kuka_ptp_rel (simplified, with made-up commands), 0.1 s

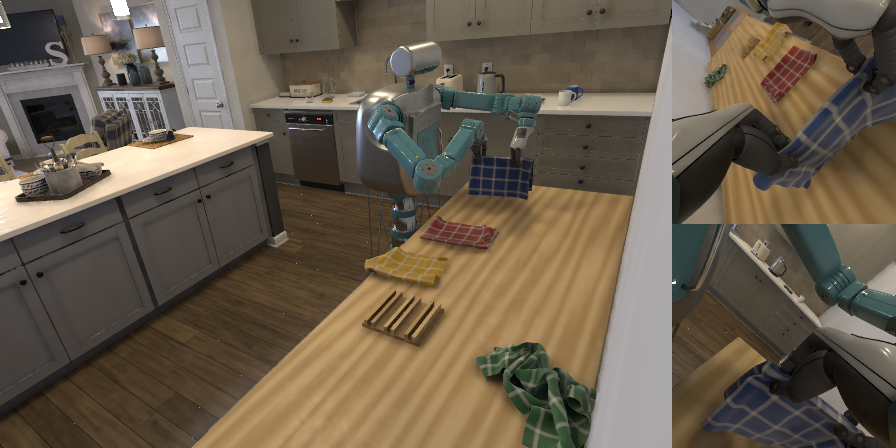R joints 58 27 -60 123 74 -65 -9, 334 43 1041, 0 24 -97, 0 97 24, 1, tips 14 34 125, 19 49 125, 5 50 125. L joints 84 23 -73 86 90 -80 -29, 483 47 1039, 0 22 -98, 0 98 22, 1, tips 15 -36 125, 21 -52 126, 4 -51 126. Torso joints 355. Base. Camera 883 -1659 1616, -56 71 -43, 81 57 -11

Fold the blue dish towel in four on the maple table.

R: GRIP(0.2)
L: GRIP(0.0)
